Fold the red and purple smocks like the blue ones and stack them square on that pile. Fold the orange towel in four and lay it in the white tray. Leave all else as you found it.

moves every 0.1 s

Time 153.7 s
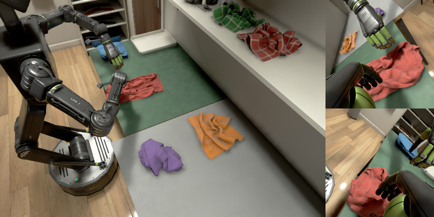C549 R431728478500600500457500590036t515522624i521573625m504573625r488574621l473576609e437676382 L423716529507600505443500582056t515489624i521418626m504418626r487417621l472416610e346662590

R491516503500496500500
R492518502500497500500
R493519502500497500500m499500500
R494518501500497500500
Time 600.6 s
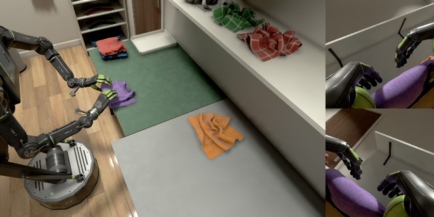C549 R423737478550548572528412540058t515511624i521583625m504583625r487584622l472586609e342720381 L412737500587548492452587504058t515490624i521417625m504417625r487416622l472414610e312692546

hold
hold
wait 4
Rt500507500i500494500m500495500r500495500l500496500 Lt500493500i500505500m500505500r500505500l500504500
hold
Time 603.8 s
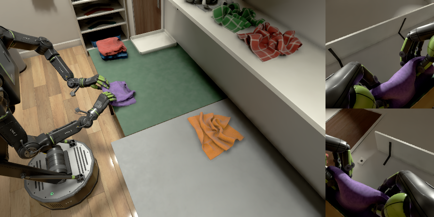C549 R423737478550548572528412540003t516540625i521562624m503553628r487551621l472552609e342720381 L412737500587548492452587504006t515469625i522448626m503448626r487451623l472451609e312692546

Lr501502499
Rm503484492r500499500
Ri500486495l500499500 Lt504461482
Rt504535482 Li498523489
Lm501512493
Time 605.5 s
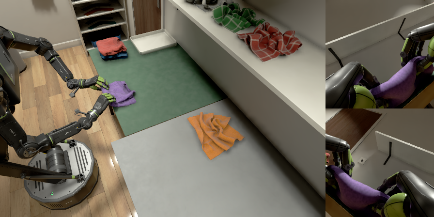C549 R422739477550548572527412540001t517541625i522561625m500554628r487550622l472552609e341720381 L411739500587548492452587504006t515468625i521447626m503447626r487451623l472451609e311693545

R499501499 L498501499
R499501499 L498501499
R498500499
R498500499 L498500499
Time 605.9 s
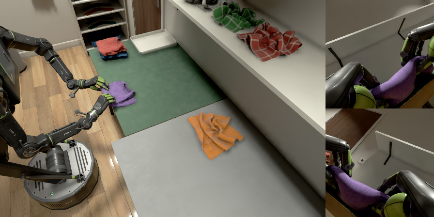C549 R421740477550548572528412540001t517541625i522561625m500554628r487550622l472552609e340720381 L411740500587548492452587504006t515468625i521447626m503447626r487451623l472451609e311694545

R499500499
hold
hold
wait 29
R502493500499500501500 L502494501500500502500
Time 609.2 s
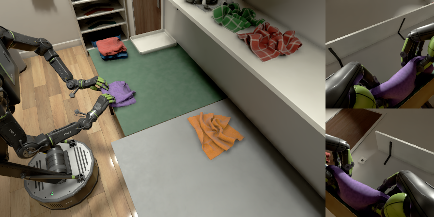C549 R421740477550549572528413540001t517541625i522561625m500554628r487550622l472552609e340720381 L411740500587549492451587504006t515468625i521447626m503447626r487451623l472451609e311694545

R504487502497500502500 L505487502500500503500
R508480503495500503500 L508479504500499505500
R510474504494500504500 L510475505501499507500
R512472505494500504500i498485494 L512473505501500508500
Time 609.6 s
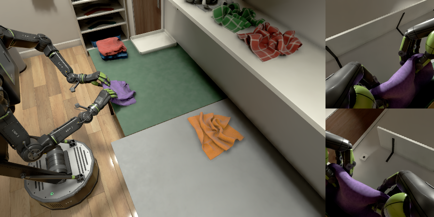C549 R425731479547556568532417547001t517541625i522561625m500553628r487550622l472552609e348718376 L415731502582556493444583505006t515468625i521447626m503447626r487451623l472451609e311689549

R513473506494500505500 L513473505501500508500e506479513
R514473507493500505500 L515473506501500509500e510477513
R516473507492500505500 L516473508501500509500e511475512
R516474506492500505500 L515473507500500509500
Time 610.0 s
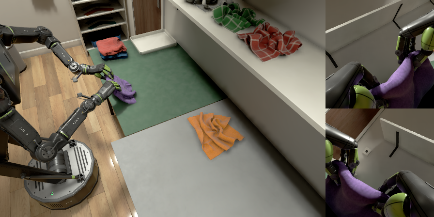C549 R432720482543567561538426555001t517542625i520561625m500553628r487550622l472552609e369710370 L421720505574567494433574506006t515469625i521448626m503448626r487451622l472451609e314679554

R514473505493500505500 L513473506500500509500
R510473503493500505500 L510473505501500509500
R506472502494500505500 L506472504501500508500
R503471501494500504500 L504471502501500507500
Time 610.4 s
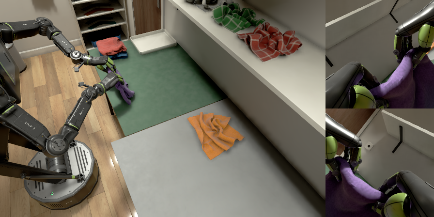C549 R436709483537576554544435562000t517542625i520561625m500553628r487550622l472552609e386698369 L425709507565576494424565507006t515469625i521448626m503448626r487451622l472451609e319667558

R502471501495500503500 L502471501501500506500e510466506
R503470501495500503500 L502471501500500506500e511463504
R502470501495500503500 L502471502500499506500e508465503
R501469500495500503500 L501470501501499506500
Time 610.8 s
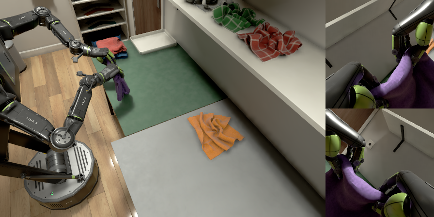C549 R437696484533581547546442567000t517542625i520561625m501553628r487550622l472552609e396687370 L426697507558581495419558507006t515469625i521448626m503448626r487451622l472451609e323652560

R501470500496500503500 L501470500501500506500
R501469500497500503500 L501469500500500505500
R500469500496500502500 L500469500500500504500
R500472500497500502500 L500471500501500503500e503470497
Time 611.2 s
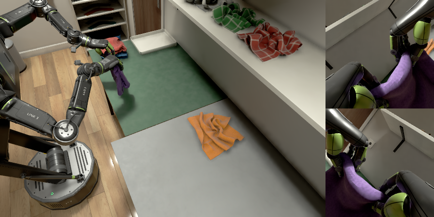C549 R437684484530585543548448570000t518542625i520561625m501553628r487550622l472552609e403678372 L427684507552585495415553507006t515469625i521448626m503448626r487451622l472451609e324638560

R499475500498500502500 L500475500501500503500e501470497
R500480500 L499481500500500502500
R499486500 L499487500
R499492499 L499491500500500501500
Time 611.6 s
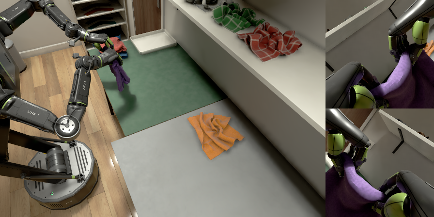C549 R437677484529586542549450571000t518542625i520561625m501553628r487550622l472552609e406673374 L427677507550586495414550507006t515469625i521448626m503448626r487451622l472451609e324630559

hold
L499499500
hold
hold
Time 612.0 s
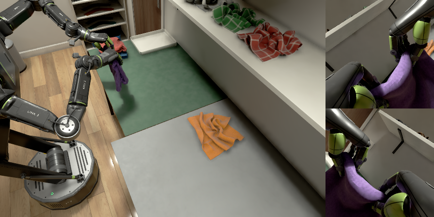C549 R437677484529586542549449571000t518542625i520561625m501553628r487550622l472552609e406673374 L427677507550587495414550508006t515469625i521448626m503448626r487451622l472451609e324629559

hold
R499498499499500500500
hold
hold
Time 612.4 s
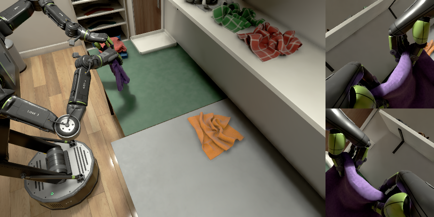C549 R437677484529587541549450571000t518542625i520561625m501553628r487550622l472552609e406673374 L427677507550587495414550508006t515469625i521448626m503448626r487451622l472451609e324629559

hold
hold
hold
hold
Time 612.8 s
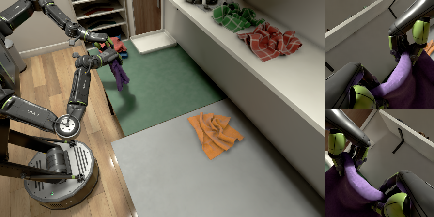C549 R437677484529587541549450571000t518542625i520561625m501553628r487550622l472552609e406673374 L427677507550587495414550508006t515469625i521448626m503448626r487451622l472451609e324629559

hold
hold
hold
hold
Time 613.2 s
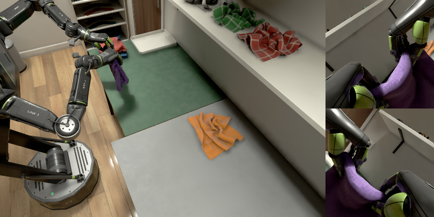C549 R437677484529587541549450571000t518542625i520561625m501553628r487550622l472552609e406673374 L427677507550587495414550508006t515469625i521448626m503448626r487451622l472451609e324629559

hold
hold
hold
hold
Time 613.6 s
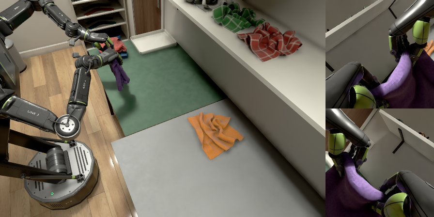C549 R437677484529587541549450571000t518542625i520561625m501553628r487550622l472552609e406673374 L427677507550587495414550508006t515469625i521448626m503448626r487451622l472451609e324629559

hold
hold
hold
hold
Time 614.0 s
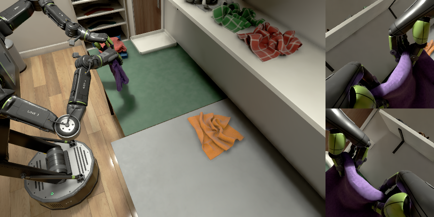C549 R437677484529587541549450571000t518542625i520561625m501553628r487550622l472552609e406673374 L427677507550587495414550508006t515469625i521448626m503448626r487451622l472451609e324629559

hold
hold
hold
hold
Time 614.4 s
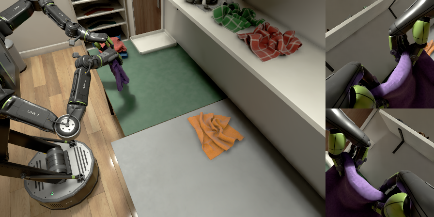C549 R437677484529587541549450571000t518542625i520562625m501553628r487550622l472552609e406673374 L427677507550587495414550508006t515469625i521448626m503448626r487451622l472451609e324629559

hold
hold
hold
hold
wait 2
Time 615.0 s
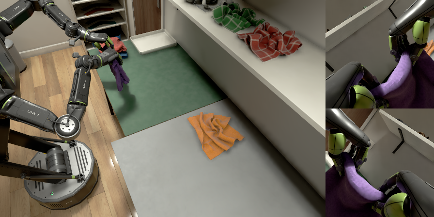C549 R437677484529587541549450571000t518542625i520562625m501553628r487550622l472552609e406673374 L427677507550587495414550508006t515469625i521448626m503448626r487451622l472451609e324629559

hold
hold
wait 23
B500502500
B502508500
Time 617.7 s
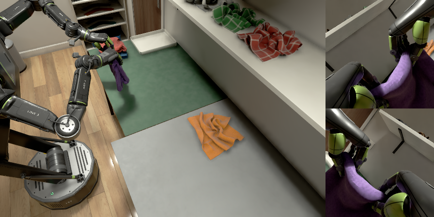C549 R437677484528587541549450571000t518542625i520562625m501553628r487550622l472552609e406673375 L427677507550587496414550508006t515469625i521448626m503448626r487451622l472451609e324629559

R499499500 B504516500
B506525500
B508533500
B510541500
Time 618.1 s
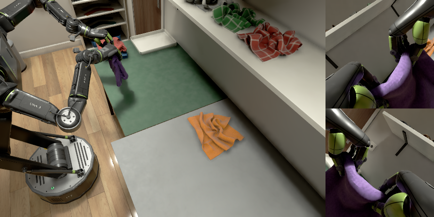C549 R435677497528587541549450571000t518542625i520562625m501553628r487550622l472552609e404673385 L424677520550587496414550508006t515469625i521448626m503448626r487451622l472451609e322629570

B512547500
B513551500
B513556501
B514559501
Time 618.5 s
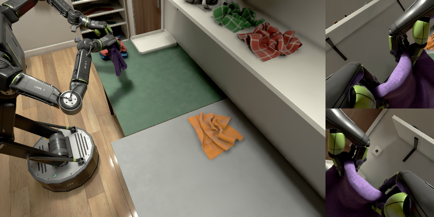C549 R430677521528587541549450571000t518542625i520562625m501553628r487550622l472552609e399673408 L420677544550587496414550507006t515469625i521448626m503448626r487451622l472451609e317629592

B515561500
B515562500
B515562500
B515560500
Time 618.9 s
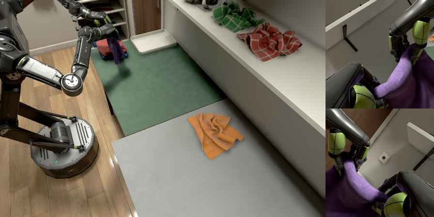C549 R424677549528587541549450571000t518542625i520562625m501553628r487550622l472552609e394673436 L414677572550587495414550507006t515469625i521448626m503448626r487451622l472451609e312629620

B514557500
B513553500
B512548500
B510543501
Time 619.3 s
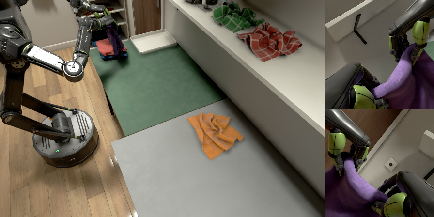C549 R420677572529587541549450572000t518542625i520562625m501553628r487550622l472552609e389673460 L409677595550587495414550507006t515469625i521448626m503448626r487451622l472451609e307629644

B508535501
B507528500
B505520500
B503511500
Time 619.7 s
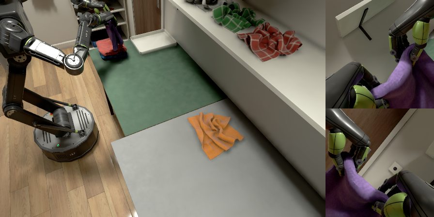C549 R417677584529587541549450572000t518542625i520562625m501553628r487550622l472552609e386673472 L406677607550587495414550507006t515469625i521448626m503448626r487451622l472451609e304629657

hold
hold
hold
hold
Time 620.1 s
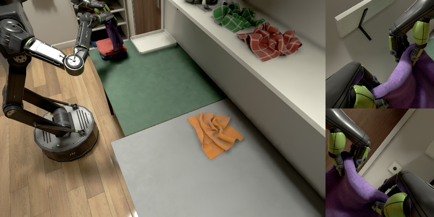C549 R418677583528587541549450571000t518542625i520562625m501553628r487550622l472552609e386673473 L407676606550587496414550507006t515469625i521448626m503448626r487451622l472451609e304629658

hold
hold
hold
hold
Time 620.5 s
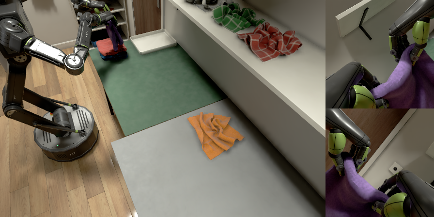C549 R417677584528587541549450572000t518542625i520562625m501553628r487550622l472552609e386673474 L407677607550587496414550507006t515469625i521448626m503448626r487451622l472451609e304629658

hold
R499499499
hold
L499499500
hold
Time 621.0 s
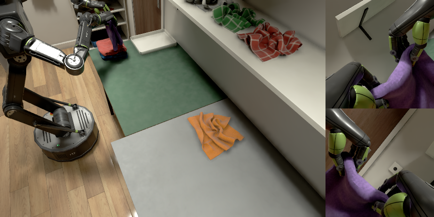C549 R417677584528587541549450571000t518542625i520562625m501553628r487550622l472552609e386673474 L407677606550587496414550507006t515469625i521448626m503448626r487451622l472451609e304629658

hold
hold
hold
hold
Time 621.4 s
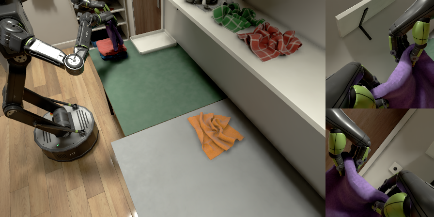C549 R417677584528587541549450571000t518542625i520562625m501553628r487550622l472552609e386673474 L407677606550587496414550507006t515469625i521448626m503448626r487451622l472451609e304629658

hold
hold
hold
hold
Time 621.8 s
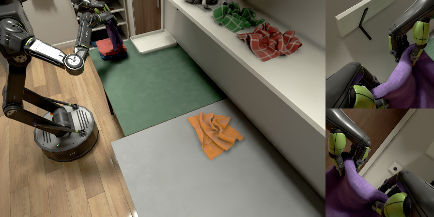C549 R417677584528587541549450571000t518542625i520562625m501553628r487550622l472552609e386673474 L407677606550587496414550507006t515469625i521448626m503448626r487451622l472451609e304629658

hold
hold
hold
hold
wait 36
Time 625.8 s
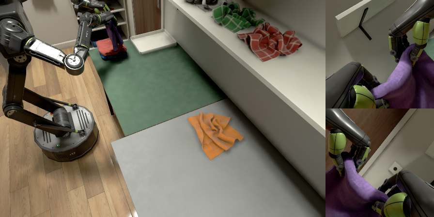C549 R417677584528587541549450571000t518543624i520562625m501553628r487550622l472552609e386673474 L407677606550587496414550507006t515469625i521448626m503448626r487451622l472451609e304629658

R500498504 L500499505
R502499510501501500500 L502499511500501499500
R504500516501502499500 L504500518500502499500
R505501520501502499500 L506501522500502499500
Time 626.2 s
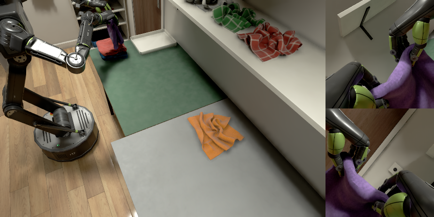C549 R419677589530586541550449570000t518543624i520562625m501553628r487550622l472552609e387674478 L409677612551586495414551509006t515469625i521448626m503448626r487451622l472451609e302629659

R506501521502503499500 L508501522500502498500
R507502519502503498500 L509502520500502497500
R508503517502502498500 L510502518500502497500
R510503515503502498500 L512503517500502497500
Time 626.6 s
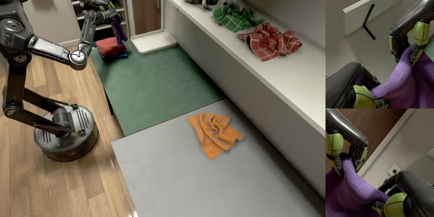C549 R423679598533584543551446567000t518543624i520562625m501553628r487550622l472552609e386676487 L414679621554584493417554511006t515469625i521448626m503448626r487451622l472451609e301632660

R513506514503503498500 L515505516500503497500
R515508513503503497500 L517508515499503496500
R512510510504502497500 L513510512499502495500
R507512507505502497500 L508513508499501495500
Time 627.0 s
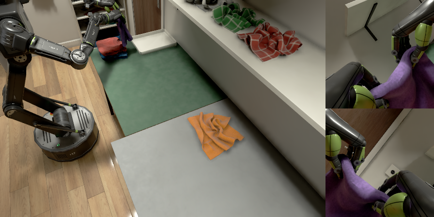C549 R429683604537581546552441562000t518543624i520562625m501553628r487550622l472552609e385679493 L421683627558580490421559514006t515469625i521448626m503448626r487451622l472451609e303640660

R502515502505501496500 L502515503499500494500
R498515499505500495500 L498516500499500494500
R497513498504500496500 L497513499500500494500
R497509498503500497500 L497509498500500495500
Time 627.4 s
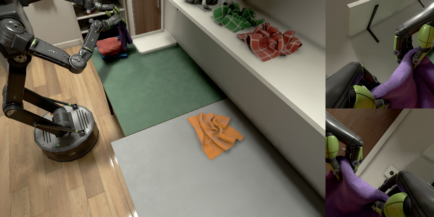C549 R429689604542575551548434558000t518543624i520562625m500553628r487550622l472552609e380687493 L421689628565575489426566513006t515469625i521448626m503448626r487451622l472451609e300655660

R498504498 L498505498
hold
hold
hold
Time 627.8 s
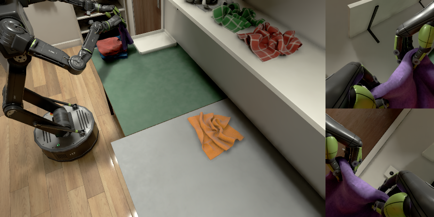C549 R429690604543575551547433558000t518543624i520562625m500553628r487550622l472552609e379688493 L421690628566574489427567513006t515469625i521448626m503448626r487451622l472451609e299659659

hold
hold
R500498499501501500500 L499498498
hold
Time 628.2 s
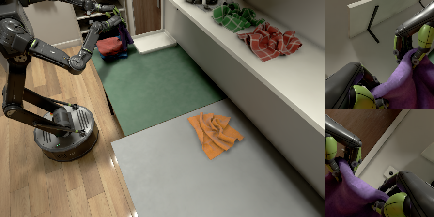C549 R429690604543574551548433557000t518543624i520562625m500553628r487550622l472552609e379689493 L421690628566574489427567513006t515469625i521448626m503448626r487451622l472451609e299659659

hold
hold
hold
hold
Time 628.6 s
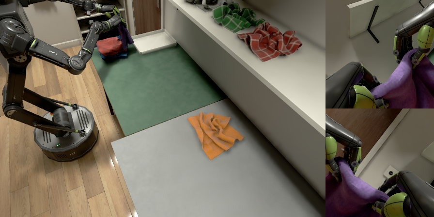C549 R429690604543574551548433557000t518543624i520562625m500553628r487550622l472552609e379689493 L421690628566574489427567513006t515469625i521448626m503448626r487451622l472451609e299659659

hold
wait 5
R496500497501500499500e500500497 L495501497500500499500
R492503495502500498500 L491504495499500497500
R487507493504500497500 L487508494499500495500
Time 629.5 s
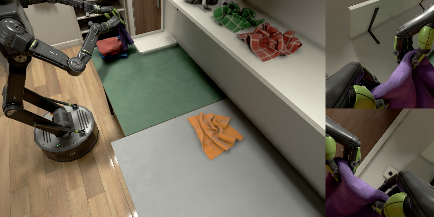C549 R427691603545572553547431555000t518543624i520562625m500553628r487550622l472552609e378690491 L418692627568572488429569512006t515469625i521448626m503448626r487451622l472451609e297663659

R483509493505500496500 L484510493499500494500
R482511493504500496500 L482511493499500494500
R483511493504500496500 L483511493499500495500
R484512493504500497500 L484512493499500495500
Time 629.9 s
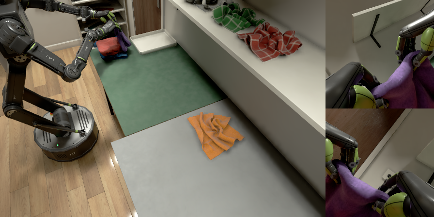C549 R420696601549566557542425551000t518543624i520562625m500553628r487550622l472552609e369699488 L411697625574566487435575511006t515468625i521447626m503448626r487451622l472451609e289677656

R484513494504500497500 L484512492499500495500
R484513494504500497500 L484513492499500495500
R484513493504500497500 L485512493499501495500
R484513493503500497500 L485513493499501495500
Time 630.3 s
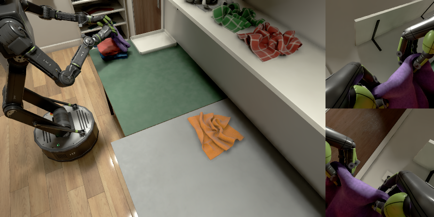C549 R413703598551561561539420546000t518543624i520563625m500553628r487550622l472552609e358708486 L405702622578561486440580511006t515468625i521447626m503448627r487451622l472451609e280690650

R484513494503500497500 L485513493499500496500
R485513494504500497500 L485514493499500496500
R486514494504500497500 L486513493500500495500
R485515494504500498500 L486514493500500495500
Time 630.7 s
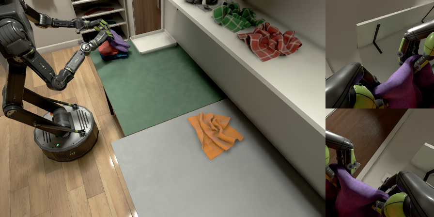C549 R407709596554555564535416542000t518544624i520563625m500553628r487550622l472552609e344715486 L398709620582555486446583510006t515468625i521447626m503448627r487451622l472451609e272701640

R485514494503500498500 L485513493499500496500
R485513494503500498500 L485513494499500496500
R485513494503500498500 L485513494499500496500e486518471
R485514494503500498500 L485513494499499497500
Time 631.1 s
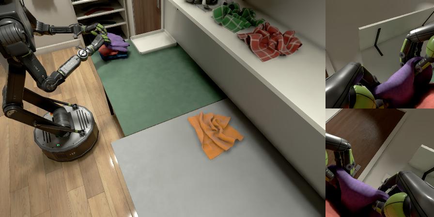C549 R401715594555551566533414539000t518544624i520563625m500553628r487550622l472552609e327720489 L392715618585550485450586509006t515468625i521447626m503447627r487451622l472451609e265710629

R486513495502499498500 L485513493500499497500
R487512495502499498500 L487511494500499497500
R489509495 L489509495499499498500
R491507496501500499500 L491506496
